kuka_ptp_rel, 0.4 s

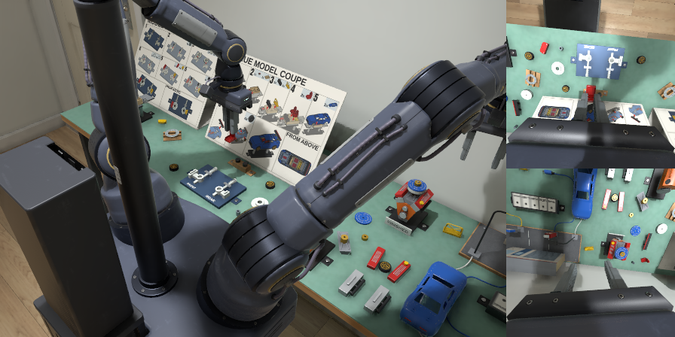R joints 12 41 6 52 -23 85 -19, 588 -363 258, -1 1 -100, -22 98 1, 52. L joints -18 17 -12 115 -21 53 20, 390 196 188, 0 0 -100, 0 100 0, 11. Torso joints 536. Base. Camera -295 -491 807, 59 52 -62, 67 -74 1

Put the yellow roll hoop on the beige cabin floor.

R: PTP_REL {A1 2.05, A2 8.40, A3 -1.04, A4 -0.64, A5 -0.40, A6 -8.30, A7 0.01}
L: GRIP(0.3)
